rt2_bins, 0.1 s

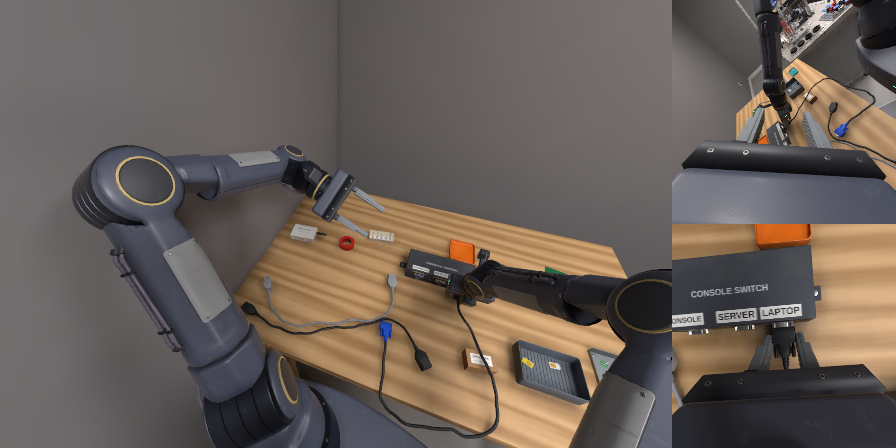R 588 -71 34, 40 7 -91, 18 -98 0, 33. L 437 187 340, 6 -93 -36, -75 20 -63, 55. Camera 41 42 734, 61 36 -70, 51 -86 0

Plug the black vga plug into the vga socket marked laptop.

0 129 128 128 128 128 128 207 128 128 128 128 128 128 128
